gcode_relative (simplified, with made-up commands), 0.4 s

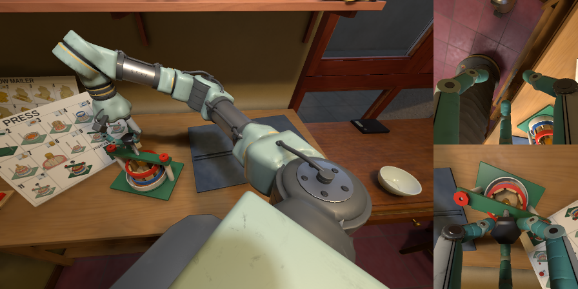R 537 -159 229, 0 -1 -100, 94 33 -1, 39, tips 0 -27 146, 24 14 147, -25 14 147. L 472 296 218, 0 0 -100, 98 18 0, 60, tips 0 38 147, 33 -19 147, -33 -19 146. Base. Head -49 46. Camera 79 -59 586, 45 -53 -72, -76 -65 0

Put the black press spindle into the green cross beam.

T1 G91 G1 X0.2 Y-1.1 Z0.6 A0.6 B0.0 C28.5 S55.2
T1 M100 (thumb) 0.0 -7.6 0.2
T1 M100 (index) 9.1 4.8 -0.4
T1 M100 (middle) -7.5 4.5 -0.5
T2 G91 G1 X0.0 Y0.0 Z0.0 A0.0 B0.0 C0.0 S60.3
